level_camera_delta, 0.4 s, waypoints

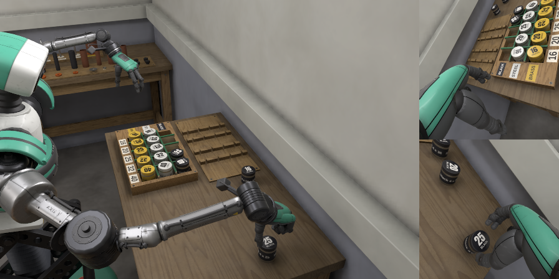R 147 698 641, -1 100 0, 70 0 71, 56, tips 15 11 124, 23 83 126, 7 82 125, -10 40 66, -22 40 59. L -341 601 1361, -1 100 -1, -91 -1 41, 93, tips 15 7 124, 24 -101 126, 7 -101 125, -10 -40 66, -21 -39 60. Base. Camera 1642, 0 54 84, 100 1 0

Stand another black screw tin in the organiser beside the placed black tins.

R501507499499500499500t500500500i500500500m500500500r500500500l500500500 L500500500t500500500i500500500m500499499r500500500l500500500 B500500500
